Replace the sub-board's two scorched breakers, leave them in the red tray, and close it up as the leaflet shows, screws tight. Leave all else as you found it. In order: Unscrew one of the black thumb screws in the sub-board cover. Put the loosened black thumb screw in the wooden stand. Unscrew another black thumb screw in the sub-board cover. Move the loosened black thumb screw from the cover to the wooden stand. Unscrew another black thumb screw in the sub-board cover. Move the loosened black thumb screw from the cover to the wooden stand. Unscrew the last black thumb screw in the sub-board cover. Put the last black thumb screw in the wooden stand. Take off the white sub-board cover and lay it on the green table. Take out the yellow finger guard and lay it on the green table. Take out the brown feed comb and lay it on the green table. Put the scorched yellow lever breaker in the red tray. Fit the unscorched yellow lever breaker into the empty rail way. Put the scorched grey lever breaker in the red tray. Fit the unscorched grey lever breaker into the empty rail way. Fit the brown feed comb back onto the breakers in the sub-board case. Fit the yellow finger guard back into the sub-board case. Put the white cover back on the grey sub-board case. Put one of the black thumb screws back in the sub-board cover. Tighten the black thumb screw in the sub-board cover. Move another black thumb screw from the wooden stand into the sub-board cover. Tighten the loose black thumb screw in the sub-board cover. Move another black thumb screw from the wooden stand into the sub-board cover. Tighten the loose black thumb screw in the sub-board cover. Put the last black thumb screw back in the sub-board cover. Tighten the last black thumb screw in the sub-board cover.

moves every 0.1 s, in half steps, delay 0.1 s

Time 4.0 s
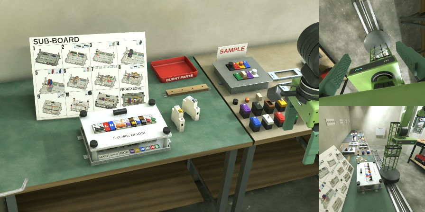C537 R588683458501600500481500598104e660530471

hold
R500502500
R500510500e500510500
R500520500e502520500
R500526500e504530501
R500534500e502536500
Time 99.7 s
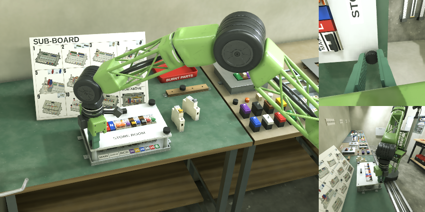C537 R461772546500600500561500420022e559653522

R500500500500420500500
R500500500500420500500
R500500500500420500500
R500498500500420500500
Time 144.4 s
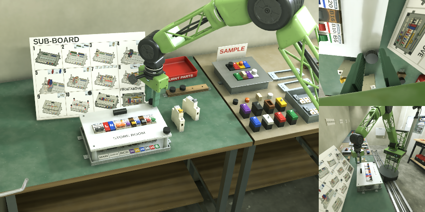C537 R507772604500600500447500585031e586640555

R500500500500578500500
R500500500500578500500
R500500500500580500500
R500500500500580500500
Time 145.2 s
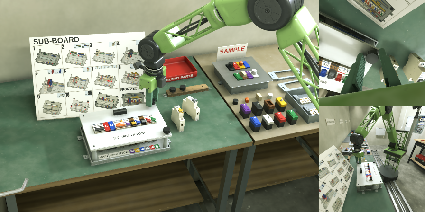C537 R507772604500600500556500583031e586640555

R500500500500580500500
R500500500500578500500
R500500500500578500500
R500500500500580500500
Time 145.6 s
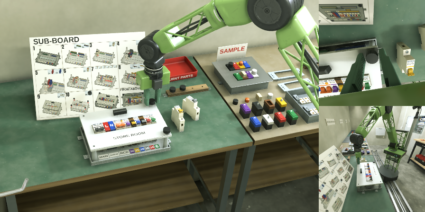C537 R507772604500600500596500529031e586640555

R500500500500580500500
R500500500500578500500
R500500500500578500500
R500500500500578500500
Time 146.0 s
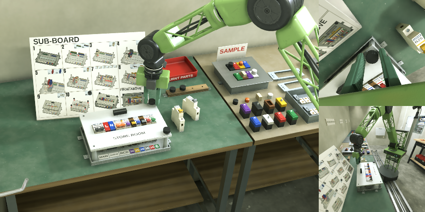C537 R507772604500600500597500476031e586640555

R500500500500580500500
R500500500500580500500
R500500500502578500500
R500500500502578500500
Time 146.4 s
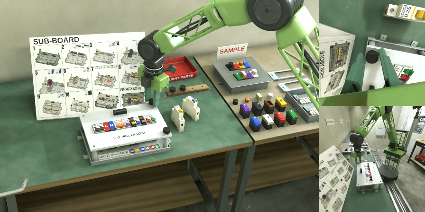C537 R507772604500600500560500420031e586640555

R500500500500578500500
R500500500500580500500
R500500500500580500500
R500500500500578500500
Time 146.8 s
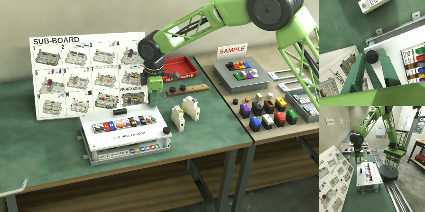C537 R507772604500600500503500400031e586640555

R500500500500572500500
R500500500500546500500
hold
hold
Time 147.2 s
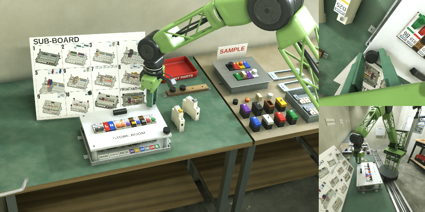C537 R507772604500600500461500408031e586640555

hold
R500500500500466500479
R500500500500432500500
R500500500500420500500
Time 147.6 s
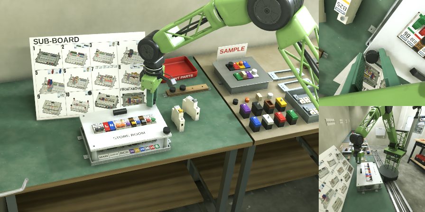C537 R507772604500600500478500402024e586640555

R500500500500420500500
R500498500500420500500
R500498500500420500500
R500498500500420500500
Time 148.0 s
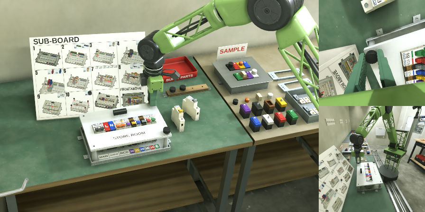C537 R507772604500600500539500408022e586640555

R500498500500420500500
R500498500500420500500
R500498500500420500500
R500496500500420500500
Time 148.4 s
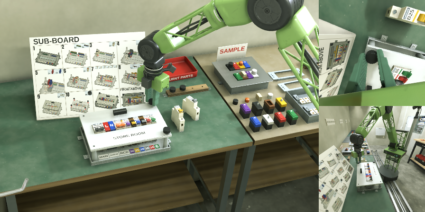C537 R507772604500600500585500447022e586640554

R500496500500420500500
R500496500500420500500
R500496502500420500500
R500494502500420500500
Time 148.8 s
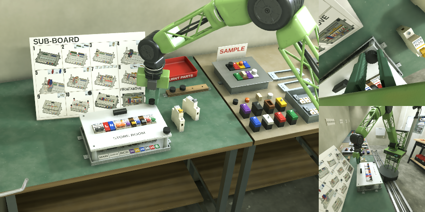C537 R507772604500600500600500506022e586640555

R500494502500420500500
R500494502500420500500
R500494502500438500500
R500494502500470500500
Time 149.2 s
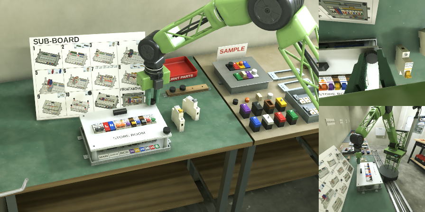C537 R507772604500600500579500561022e586640555

hold
hold
hold
R500484500500506500500
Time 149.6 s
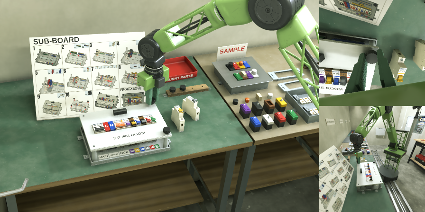C537 R507771604500600500574500567022e586640555

R503464503500514500500
R517442516500532500500
R531436534500550500500
R552456551500554500500
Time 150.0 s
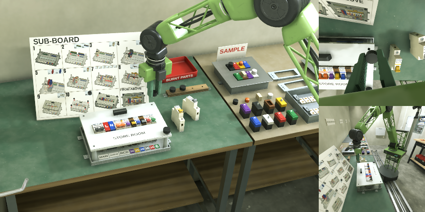C537 R511760608500600500588500548022e592635554

R566484564500552498500
R572502573500548498500
R574506574500546500500
R574506574500546500500
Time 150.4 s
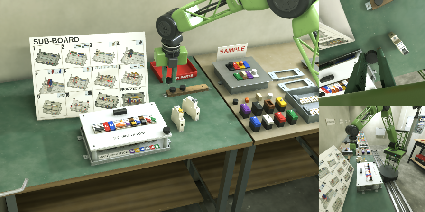C537 R526759624500600500599500511022e601633562

R572506573500546500500
R572508573500546500500
R572508572500546500500
R572512572502548498500
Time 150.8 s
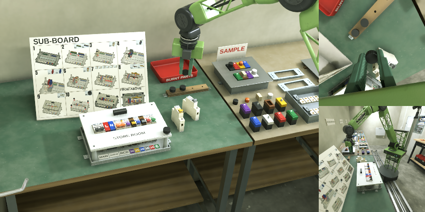C537 R542760640500600499597500475022e609633571

R570520571502550498500
R563538565500554500500
R555558555500558500500
R538578539500558500500
